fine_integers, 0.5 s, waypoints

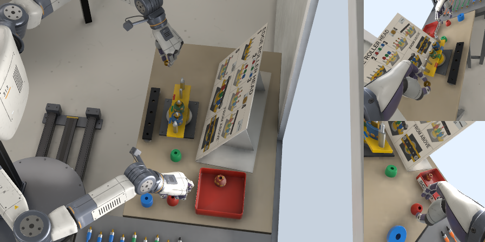R 650 -187 53, 0 0 -100, 88 48 0, 47, tips 15 16 124, 24 78 125, 6 78 126, -10 40 66, -21 39 59. L 566 259 137, 0 0 -100, -73 68 0, 6, tips 15 -32 124, 16 -61 126, 7 -45 63, -10 -43 56, -22 -42 51. Base. Camera 798 -1005 1768, -8 53 -84, 99 13 -1
64952,-18678,5309,-16030,-27001,55,4739,1543,1575,12420,2391,7792,12539,605,7837,12552,-996,3978,6589,-2101,3900,5934,56570,25917,13723,12548,-28767,-15,598,1466,-3194,12410,1551,-6059,12556,673,-4527,6262,-1049,-4259,5580,-2232,-4222,5091,0,0,0

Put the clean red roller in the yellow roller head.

64515,-19276,1683,-16032,-26986,66,5024,1455,1403,12419,2390,7951,12540,600,7879,12557,-999,3976,6591,-2071,3904,5946,56590,25895,13730,12548,-28767,-15,0,1472,-3966,12217,1697,-5186,12257,669,-4456,6234,-1069,-4279,5569,-2193,-4223,5075,-2,-2,-2
